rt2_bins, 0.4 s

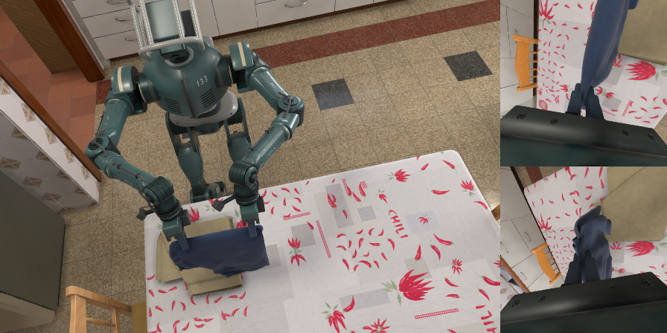R 655 -71 332, 41 6 -91, -91 -2 -41, 8. L 658 134 330, 42 -4 -91, -91 -1 -42, 9. Base. Camera 1095 172 1404, -52 -1 -85, 17 98 -11

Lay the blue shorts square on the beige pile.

0 128 128 128 128 128 128 244 128 128 128 128 128 128 243 152 85 128
